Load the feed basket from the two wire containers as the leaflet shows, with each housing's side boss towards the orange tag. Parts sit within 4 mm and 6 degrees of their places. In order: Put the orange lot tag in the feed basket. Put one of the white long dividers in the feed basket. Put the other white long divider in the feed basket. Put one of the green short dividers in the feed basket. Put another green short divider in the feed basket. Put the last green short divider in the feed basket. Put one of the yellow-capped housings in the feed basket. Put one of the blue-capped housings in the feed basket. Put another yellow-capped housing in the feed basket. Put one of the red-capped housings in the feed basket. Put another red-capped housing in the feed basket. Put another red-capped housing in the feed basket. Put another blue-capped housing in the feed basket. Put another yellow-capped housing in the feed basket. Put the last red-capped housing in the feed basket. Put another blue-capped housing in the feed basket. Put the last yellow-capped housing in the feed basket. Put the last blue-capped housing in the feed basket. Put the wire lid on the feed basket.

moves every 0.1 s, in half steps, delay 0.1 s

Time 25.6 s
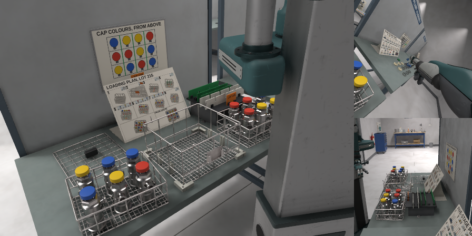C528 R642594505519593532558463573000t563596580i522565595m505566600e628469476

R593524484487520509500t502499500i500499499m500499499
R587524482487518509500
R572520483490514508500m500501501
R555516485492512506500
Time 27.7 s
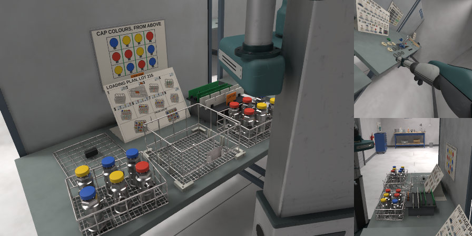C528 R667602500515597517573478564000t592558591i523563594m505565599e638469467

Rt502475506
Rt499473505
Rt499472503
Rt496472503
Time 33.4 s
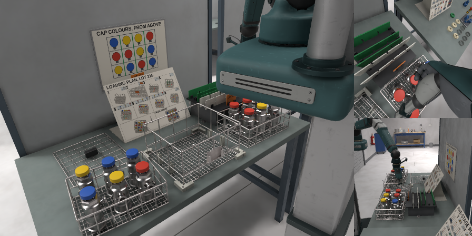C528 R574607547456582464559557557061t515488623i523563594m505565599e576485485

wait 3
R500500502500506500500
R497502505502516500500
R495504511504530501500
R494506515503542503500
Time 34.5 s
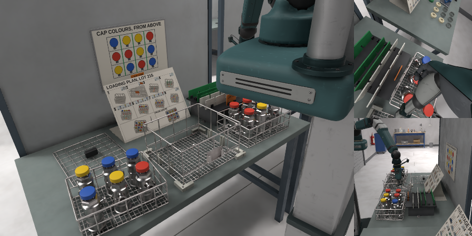C528 R571609553442581493578557525061t515488623i523563594m505565599e574486485

R488508522506560508500
R488508522506560508500
R486508521506558508500
R486508521506558510500
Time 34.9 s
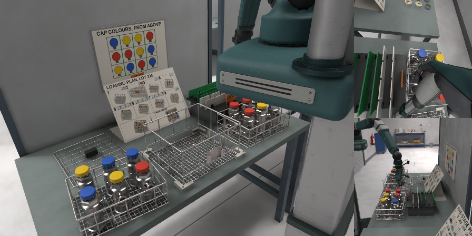C528 R568610560442578524578561492061t515488623i523563594m505565599e572488486

R486512521506558510500
R486518521506552510500
R490536516504540507500
R493554511503528505500
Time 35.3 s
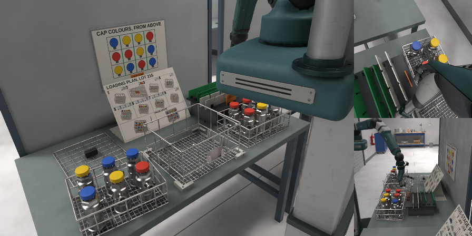C528 R565614565451572549565567465061t515488623i523563594m505565599e569493487

R496560507503516503500
R500554502
R500536498
R500518500500500500500
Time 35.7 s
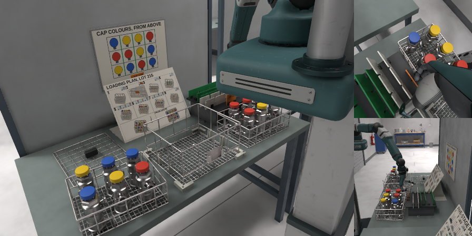C528 R565625567455571554560569459061t515488623i523563594m505565599e568502488

R500506500
hold
hold
hold
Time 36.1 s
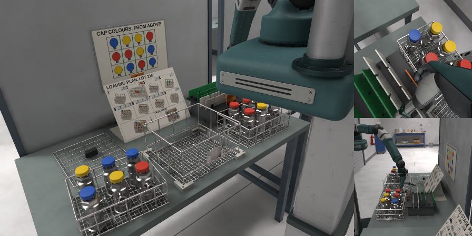C528 R565627567455571554560569459061t515488623i523563594m505565599e568504488

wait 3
Rt498504501
Rt497515503
Rt495515503
Rt496515503
Rt498513502
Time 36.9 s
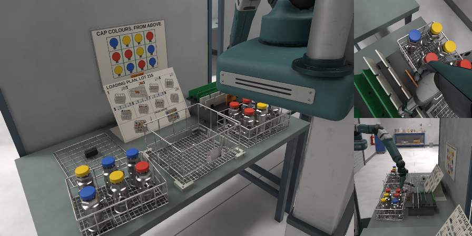C528 R565627567455571554560569459047t510502626i523563594m505565599e568504488

Rt501513502
Rt502515501
Rt503516500
Rt502515500
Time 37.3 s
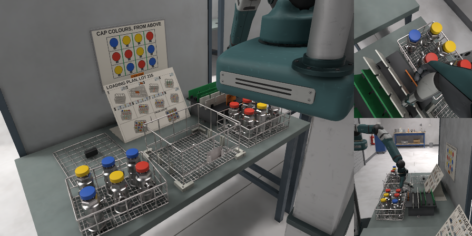C528 R565627567455571554560569459032t511516628i523563594m505565599e568504488

Rt502513499
Rt502510499
Rt501505499
Rt501504499
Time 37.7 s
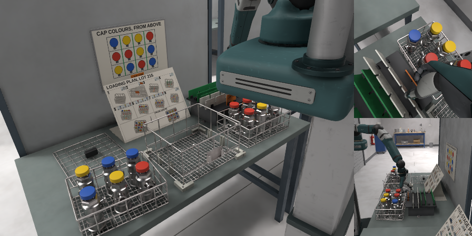C528 R565627567455571554560569459016t514533627i523563594m505565599e568504488

R504500501t501504499
R509502504500502500500t501504499
R518506509t501504499
R524510512500502500500
R522514512500502500500t500502499
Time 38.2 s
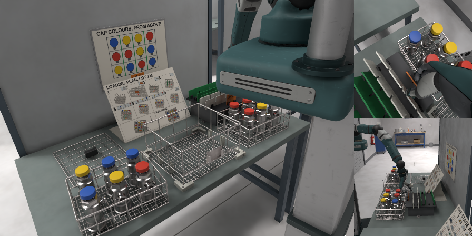C528 R567628568456571555560569459012t515537626i523563594m505565599e569506488

R516520508500502500500t500502499
R509526504
R504528501t500502499
R500526500t500502499
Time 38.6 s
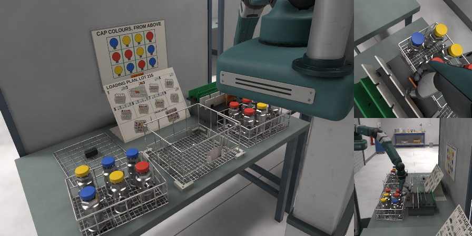C528 R571633569456571555559569458010t515539625i523563594m505565599e571514488

R500520500t501502499
R500512500t501503499
R500506500
Rt501502499
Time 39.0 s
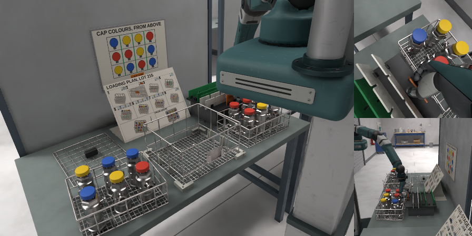C528 R571636570456571555559569458007t516542623i523563594m505565599e571518487

hold
Rt501501499
Rt501502499
hold
Rt501502499
Rt502509497
Rt503514493
Rt503514493
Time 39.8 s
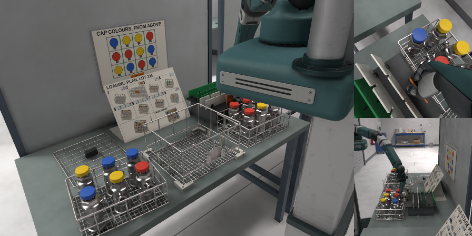C528 R571637570456571555559569458002t518547621i523563594m505565599e571518487

Rt503513492
Rt503513492
Rt503513491
hold
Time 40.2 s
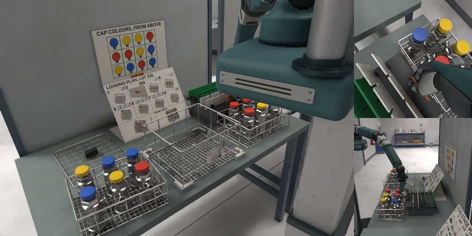C528 R570637570456571555559569458000t520559616i523564593m505565599e571518487

hold
R503500497
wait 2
R502496499
R500492500
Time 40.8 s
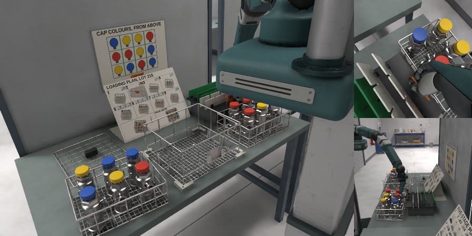C528 R570636570456571555559569458000t520559615i523564593m505565599e571517488

R500480500
R502466499t506510493
R503446497
R501430496
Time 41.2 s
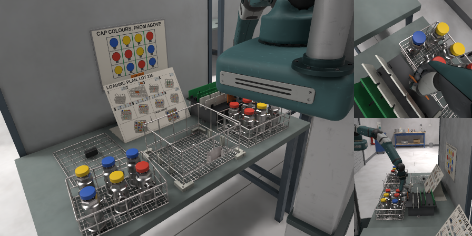C528 R570629570456571556559569458000t524561614i523564593m505565599e571509488

R499422496t503508494
R495424488500502500500t503507495
R488440466498504501500t502507495
R481460444496504501500
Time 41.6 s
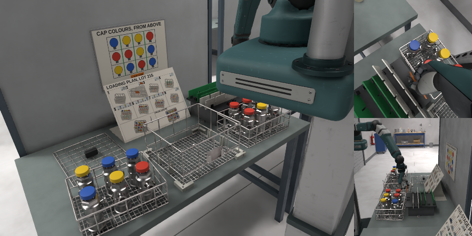C528 R569614566457571556558569457000t526561613i523564593m505565599e571492487

R474480421496506501500
R469494408495508503500
R467500401495508503500
R465502399495508503500
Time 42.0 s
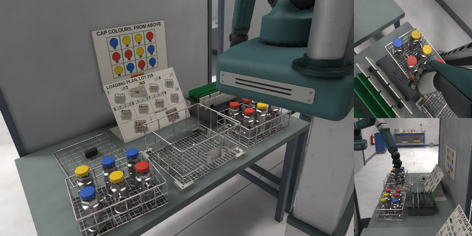C528 R564611550459571557555569453000t526561613i523564593m505565599e568481484

R468502397493508502500
R467502399493506502500
R465502399496504501500
R465502399496504501500
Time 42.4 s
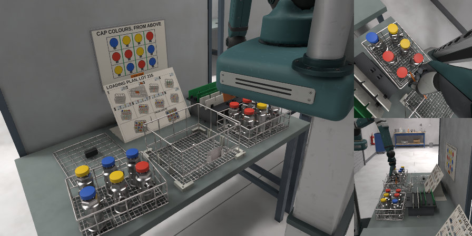C528 R557611528460573556551568448000t526561613i523564593m505565599e563472481

R467502399494504500500
R467502401494502500500
R467502399494500500500
R467502399
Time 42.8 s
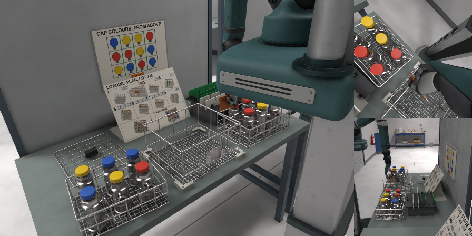C528 R549612503461574554549567444000t526561613i523564593m505565599e554466477

R467502399496498501500
R467502399494496500500
R467502401494492499500
R469502402496490499500
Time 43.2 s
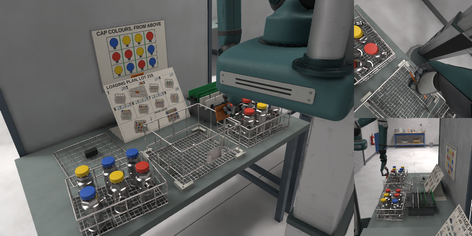C528 R542612480459576551550565443000t526561613i523564593m505565599e544466474

R473508409500490500500
R479516420503492503500
R486534439513494507500
R496548460521498514500
